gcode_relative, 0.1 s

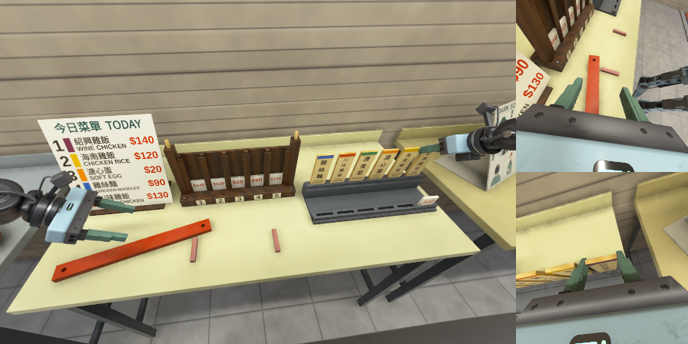R 606 -614 981, 70 0 -72, 0 -100 0, 51. L 468 283 941, 9 -79 -61, -99 -11 0, 69. Base. Head -7 44. Camera 172 -9 1363, 71 -8 -69, -11 -99 0

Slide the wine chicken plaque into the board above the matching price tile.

T1 G91 G1 X-1.0 Y0.1 Z9.0 A0.0 B0.0 C0.0 S39.8
